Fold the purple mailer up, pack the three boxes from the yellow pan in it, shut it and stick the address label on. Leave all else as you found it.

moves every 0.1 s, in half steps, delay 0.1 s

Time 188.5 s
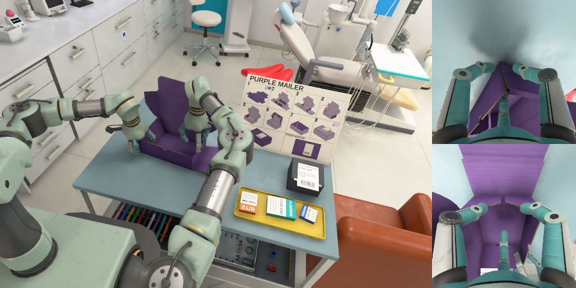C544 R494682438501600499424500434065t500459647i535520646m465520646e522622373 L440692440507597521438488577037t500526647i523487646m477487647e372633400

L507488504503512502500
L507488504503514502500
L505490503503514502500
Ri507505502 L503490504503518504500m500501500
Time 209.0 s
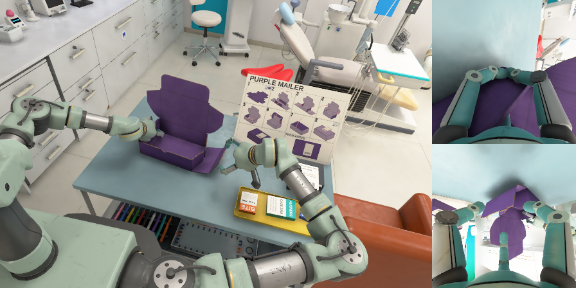C544 R528672404462572558410458492077t500454646i540523647m460523646e578641306 L449695466521564574479429568005t500511644i506501640m488493643e376630400

R512596486512502507500
R495586502506502506500
R477566508
R461532517
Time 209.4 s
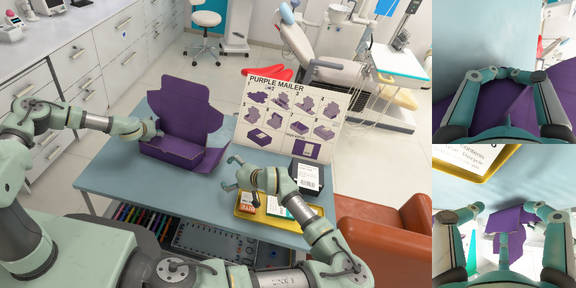C544 R528688403460567562411455491077t500454646i540523647m460523646e578646301 L449695466521564574479429568005t500511644i506501640m488493643e376630400

R452508521
R445490524
R445484524
R446478523
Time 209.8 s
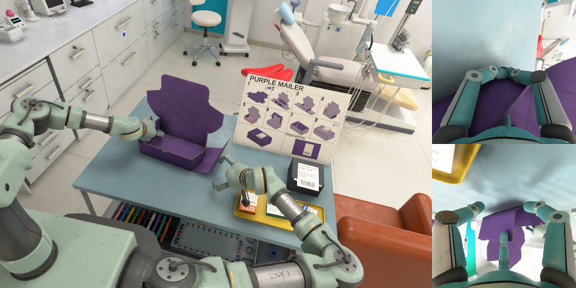C544 R519688406460567562411455491077t500454646i540523647m460523646e577649309 L449695466521564574479429568005t500511644i506501640m488493643e376630400

R449474522
R451472523m500501500e488496546
R449472522
R448474524
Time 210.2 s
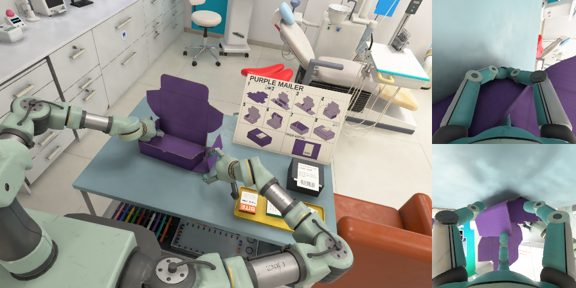C544 R511683410460567563411455491076t500454646i540523647m460522646e575649317 L449695466521564573479429568005t500511644i506501640m488493643e376630400

R448478524497498501500m500502501
R449484526
R448490528497498501500
R448498531497496501500m500499500
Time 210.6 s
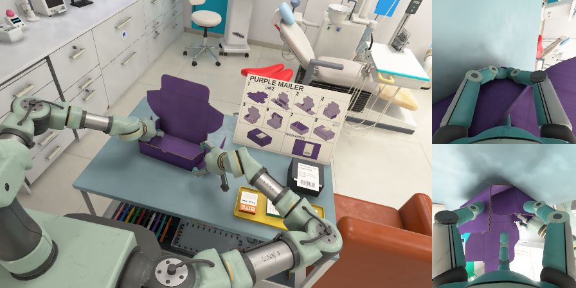C544 R501680414459568561411455491078t500453646i540523647m460524647e571649326 L449695466521564573479429568005t500511644i506501640m488493643e376630400

R449504534
R458510534497496501500t500502501
R465514531497496501500
R470516529496496503500
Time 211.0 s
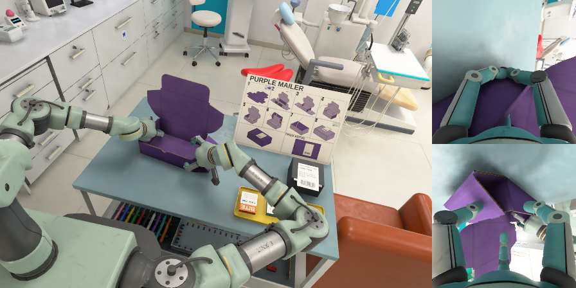C544 R495680419458569560411455490077t500453647i540523647m460523647e566650334 L449695466521564574479429568005t500511644i506501640m488493643e376630400

R470526529495494504500t500503501
R470534534493492505500t500502501
R471540539492490507500t500502501
R476538530
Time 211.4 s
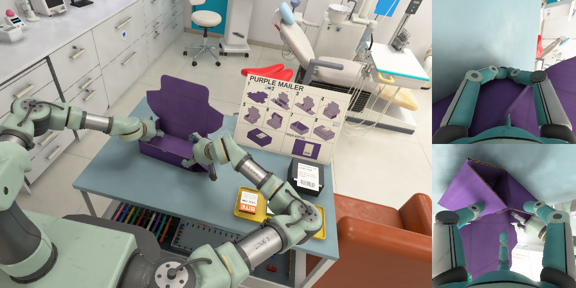C544 R491684424457571556412455489076t500455647i540523647m460523647e562652340 L449695466521564574480429568005t500511644i506501640m488493643e376630400

hold
R500502500500498504500t500499500
hold
Rt500498500
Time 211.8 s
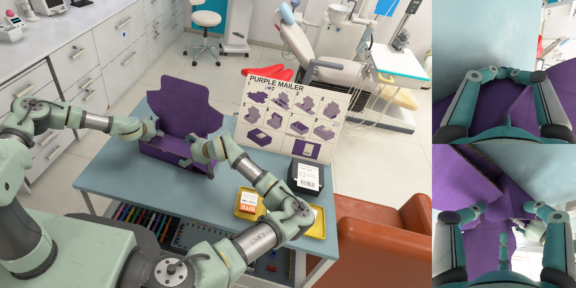C544 R490685426454570555413452488075t500456647i540523647m460523647e562653341 L449695466521565574479429568005t500511644i506501640m488493643e376630400

R497500501
Rt500498500
R500498500t500495500i502501500m498501500
R505486498t500493500i503502500m497502500
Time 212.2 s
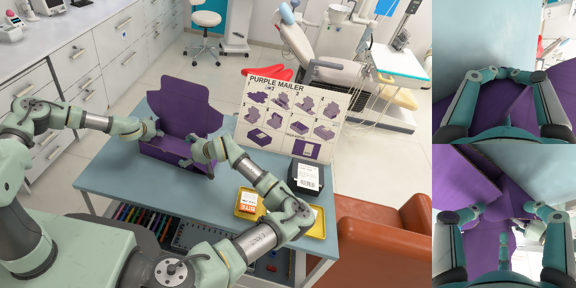C544 R490685426454570555413452488077t500454647i541523647m460523647e562653341 L449695466521565573479430568005t500511644i506501640m488493643e376630400

R511470497t500493500e510474494
R516456495498500499500t500494500e509470496
R522452494496502500500e510466494
R532450492488504500500
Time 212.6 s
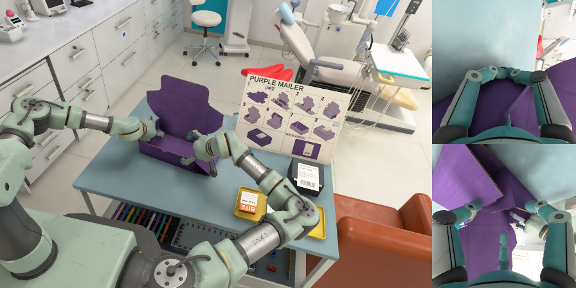C544 R493679425454571554413452489085t500447647i543525647m457524647e564648339 L449695466521565573479430568005t500511644i506501640m488493643e376630400

R541450493483506502500t500500499
R543456497476508502500
R541464505469510503500t500502500
R538474514464510503500t500503501
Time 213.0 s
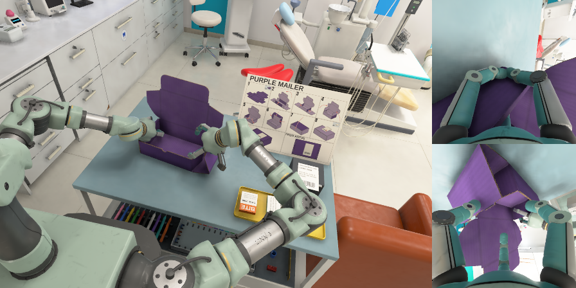C544 R501671423456577546413450500085t500447646i543525647m457525647e565641339 L449695466521564574479429568005t500511644i506501640m488493643e376630400

R535478519461512504500
R533482523461512504500
R533482523461512504500
R535482524461512504500
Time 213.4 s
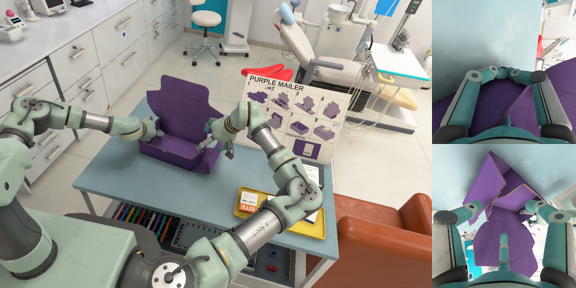C544 R508668426456585529416450519084t500450647i543525647m457525647e560634346 L449695466521565573479430568005t500511644i506501640m488493643e376630400

R534482521464512503500
R523488515474510501500
hold
R501498503
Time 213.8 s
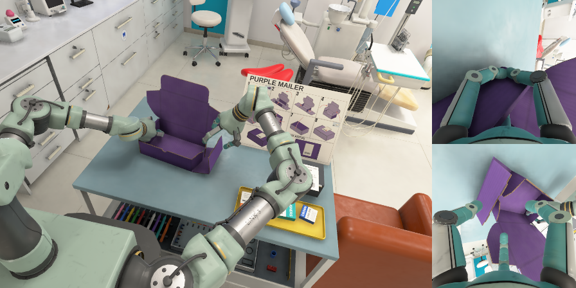C544 R513665429456588517418453532084t500450647i543525647m457525647e554628352 L449695466521565573479430568005t500511644i506501640m488493643e376629400

hold
hold
R495536502498500495500
R492570502498500492500
R486592504496500491500
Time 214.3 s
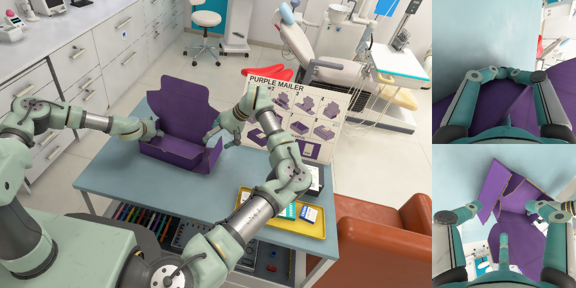C544 R513669429457589517417454532084t500450647i543525647m457525647e554631353 L449695466521565573479430568005t500511644i506501640m488493643e376630400

R487584507498500492500
R484572507498500492500
R485562506
R485552506498500495500
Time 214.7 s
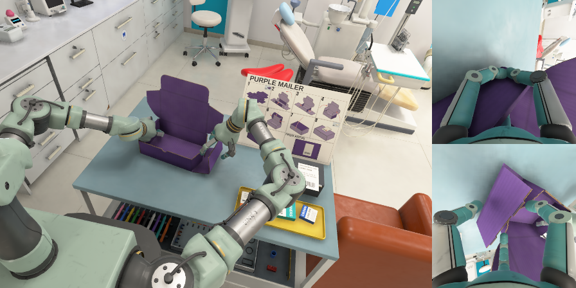C544 R510684430462591515415459533084t500450647i543525647m457525647e553637354 L449695466521565573479430568005t500511644i506501640m488493643e376629400

R488542505
R485530506
R485520506
R480510507
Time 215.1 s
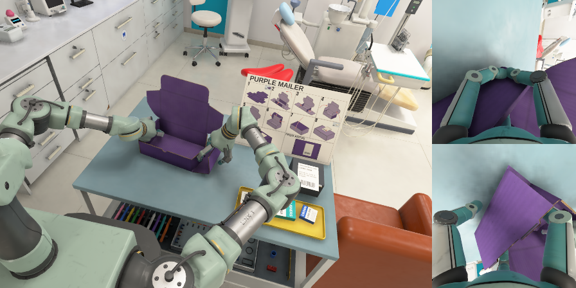C544 R508691430463592514414461533084t500450647i543525647m457525647e551640355 L449695466521565573479430568005t500511644i506501640m488493643e376629400

R479500509
R476488510497500494500
R479480509495500488500
R479474509493500484500
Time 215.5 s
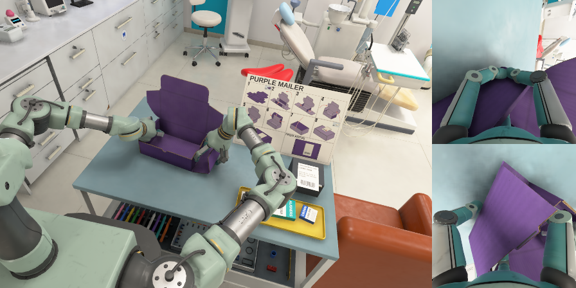C544 R505691432465593514414463534084t500450647i543524647m457524647e548639358 L449695466521565573479430568005t500511644i506501640m488493643e376629400

R482476508494500485500m499502500
R485484506
Rt500500499m499502499
R497498501i500502500
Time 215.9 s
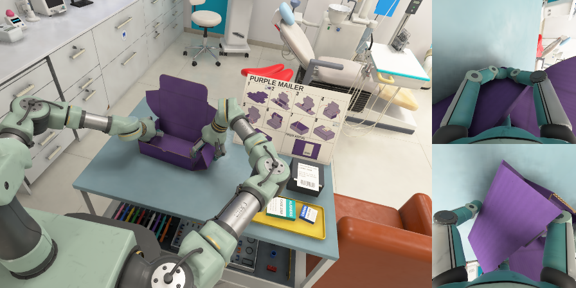C544 R503688433472595511411470535084t500450647i543524647m457524647e545635361 L449695466522565573479430568005t500511644i506501640m488493643e376630400

hold
Ri501502500
hold
Rt500497500i505504499m495504500
R495496502501500503500t500488500i514509499m486509500
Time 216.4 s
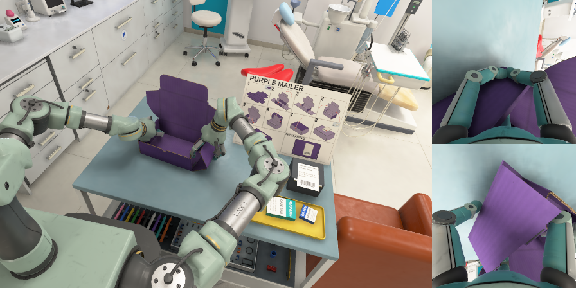C544 R503687432472595511411470535085t500449646i543525647m456525646e545635361 L449695466521565573479430568005t500511644i506501640m488493643e376630400

R492492502502500508500t500483501i523514499m477514499
R489490503503500511500t500485501i523514498m478513498
R489490503505500512500t500492500i518511497m483511497
R489488503505500512500i513508496m488507497
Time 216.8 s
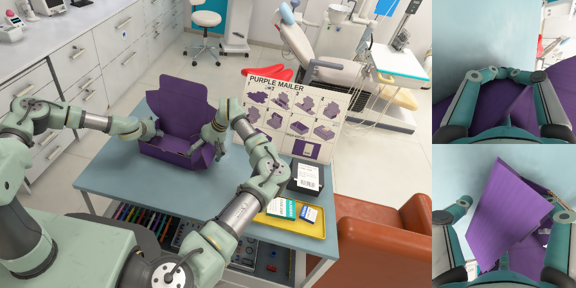C544 R502686433467594513413465534127t500431647i562537647m436537646e546636360 L449695466522564573480430568005t500511644i505501640m487493643e375630400

R490488501505500512500m492505497
R489486499504500514500i510505496m495502498
R492486498506500515500i504501498m501499499
R494486499506500515500i493495502m508495502
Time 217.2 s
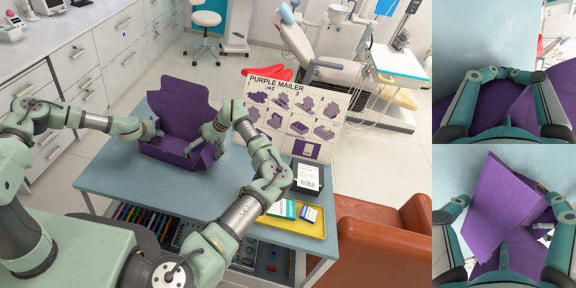C544 R500684433460590516416457533139t500430647i570541644m430541644e548638358 L449695466522565573479430568005t500511644i506501640m488493643e376630400

R494486499506500515500i491494503m509494502
R493484501506500515500i492495502
R491484500506500515500
R491484500505500516500
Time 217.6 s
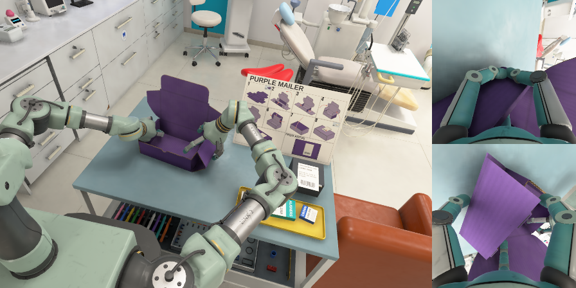C544 R499681433451585519420448531125t500430647i561535646m439535646e551640356 L449695466522565573480430568005t500511644i506501640m488493643e376630400

R492482498506500517500
R494480499505500519500
R494482499508500518500
R494482499508500518500
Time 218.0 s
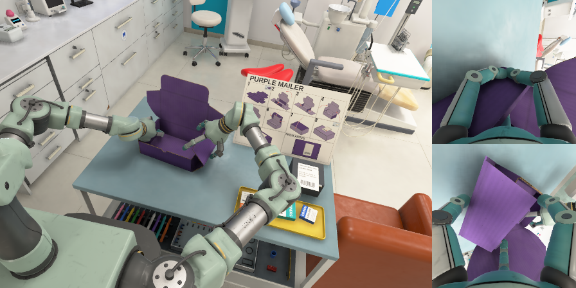C544 R498677432442579522427438529125t500430647i561535646m439535646e553643354 L449695466522565573480430568005t500511644i506501640m488493643e376630400

R492482498507500520500
R491482500507500520500
R491484500507500520500
R493490501
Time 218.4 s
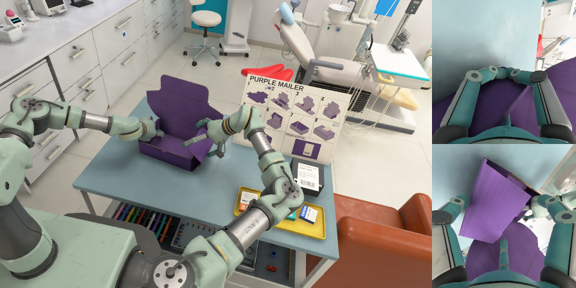C544 R496674432433570526435428525125t500429646i561535646m439535646e555646351 L449695466522565573480430568005t500511644i506501640m488493643e376630400

Rt500502500
R496498503
hold
hold
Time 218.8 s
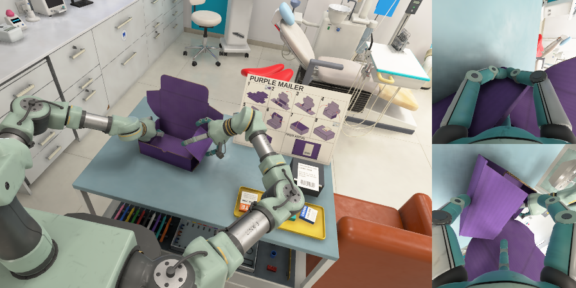C544 R496673432431568527437426524125t500430646i561535646m439535646e555647350 L449695466522564573480430568005t500511644i506501640m488493643e376630400

R497502498509494496500t500500501i492495500m508495500
R495506493518488492500i489493500m512493500
R492510489527482488500i489493500m511494500
R492510489527480488500i489494500m511494500
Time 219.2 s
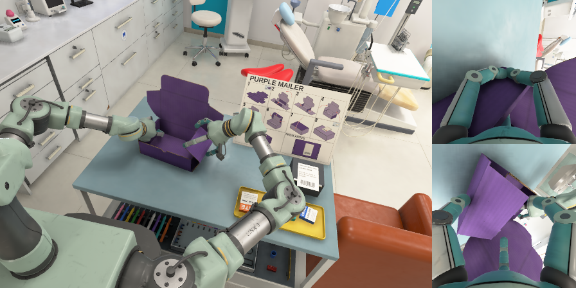C544 R496674431433568529433427514110t500429647i551529646m449529646e556648349 L449695466522565573480430568005t500511644i506501640m488493643e376630400

R492510489527480488500i489494500m511494500
R491510491527480485500i489494500m511494500
R491512491528480483500i489494500m511494500
R493514492527478481500i490494500m510494500
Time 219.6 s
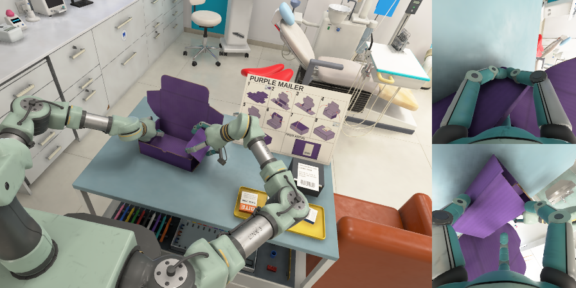C544 R494676429435569532426433492091t500429647i538523646m462522646e558650346 L449695466522564573480430568005t500511644i506501640m488493643e376630400

R494516490527476481500i490494500m510494500
R493514492527474481500t500512500i498498500m502499500
R493514492527474481500t500517500i496496498m504498498
R492514493527474481500t500515500i496495498m504498498
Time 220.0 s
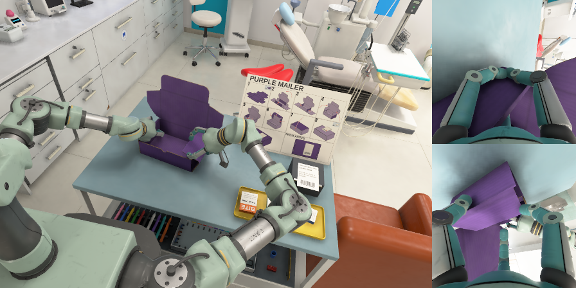C544 R494679427438571535421448467073t500439647i532520646m470518645e560650344 L449695466522564573480430568005t500511644i506501640m488493643e376630400

R494514490525474480500t500514499i489492497m509495498
R494514490523474479500t500512499i488491497m509495498
R496516491523474476500t500513500i491489498m508495499
R496518491523472476500t500513499i495484498m507496498
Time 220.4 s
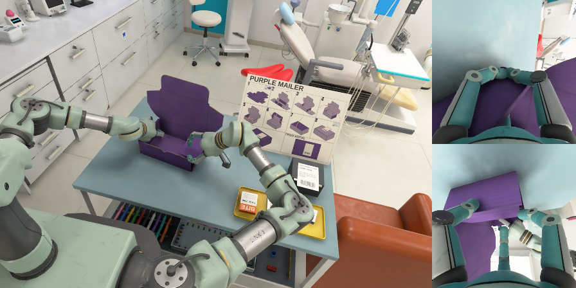C544 R493681424442573536422462450058t500445646i520523644m479513643e561650343 L449695466522564573480429568005t500511644i506501640m488493643e376630400

R496522491521472475500t500514499i496486499m505497499
R497524494521474475500
R500524504516482472500
R500522516512490470500t500512499i506484502m504498500
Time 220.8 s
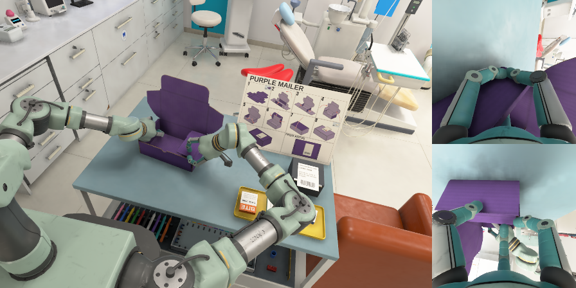C544 R493683422447577536427480435047t500451646i505525639m483510642e561648343 L449695466521564574480429568004t500511644i506501640m488493643e376630400

R501522528507496467500
R502524533505502466500
R503528540503504465500
R503532543503508465500
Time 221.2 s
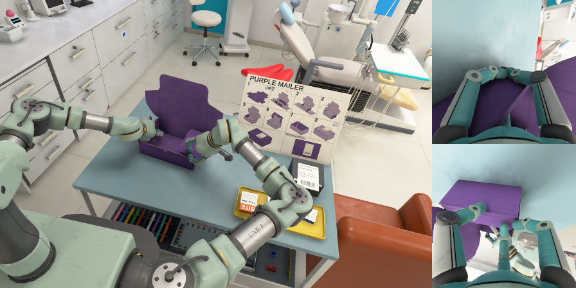C544 R494683425461584538426496433040t500459646i503525637m485509643e558643348 L448695467518564574478429567005t500511644i506501640m488493643e377630400

R506536547504510463500m502498499
R509538549507512463500
R512544552507512463500i511482506
R514548553509514464500m501499500
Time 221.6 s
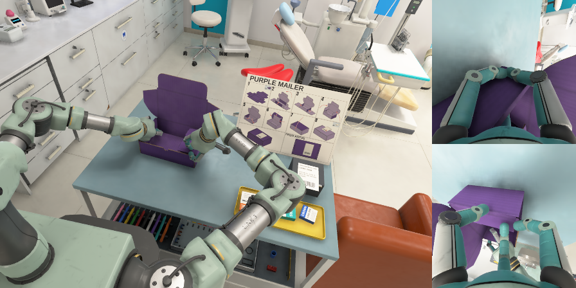C544 R495682429479589540425511435039t500462645i504526636m486509642e553637354 L447695467514564575476429566005t500512644i506502640m488494643e379630400

R513550546
R513550539507510483500
R503506511499500502500 L503508511498502499500
hold
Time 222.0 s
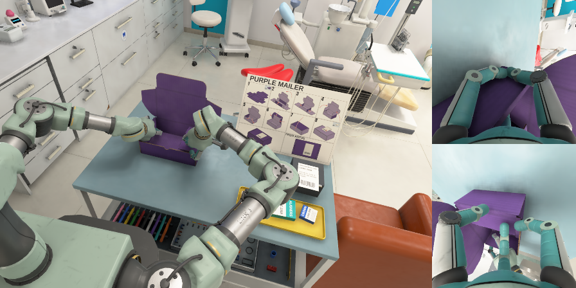C544 R495682431486590541425518436037t500462645i506524636m486508642e550634356 L446695467510566574474430566005t500512645i506502640m487495643e381629400

L503506511504504497500
Ri506495504
R500510496
Rt500505502i522506508m484511505
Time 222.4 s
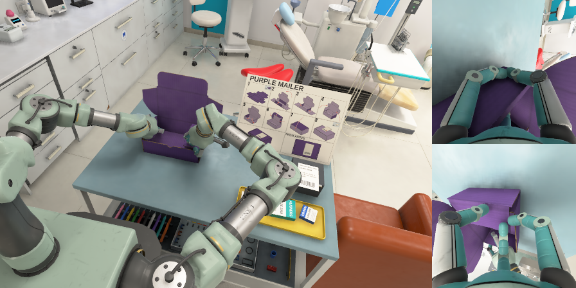C544 R495682432485590541425516436029t500462645i507512639m485507642e551634356 L447695470508567574472430566005t500512644i505501640m487494644e382628400

R503516502502504497500i525506508m481513505
R508536507504508489500t500504501i529507509m480514505
R511552509506512485500i534509509m492506501
R510554508505510487500i538508510m500501500
